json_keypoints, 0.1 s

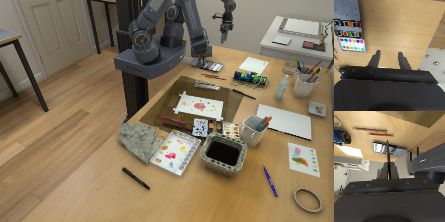R 343 11 889, -14 75 -65, -94 -30 -15, 7. L 348 366 871, 0 0 -100, -2 100 0, 50. Base. Camera 745 -1110 1438, -39 67 -63, 87 50 1
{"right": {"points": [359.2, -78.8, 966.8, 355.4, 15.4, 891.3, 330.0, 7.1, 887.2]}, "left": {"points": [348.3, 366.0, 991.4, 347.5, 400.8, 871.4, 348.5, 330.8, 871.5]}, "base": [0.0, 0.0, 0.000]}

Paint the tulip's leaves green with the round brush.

{"right": {"points": [373.3, -141.3, 961.7, 361.3, -47.9, 886.6, 342.9, -55.7, 882.7]}, "left": {"points": [348.3, 365.8, 991.4, 347.4, 400.6, 871.3, 348.5, 330.6, 871.4]}, "base": [-0.1, 0.0, 0.000]}
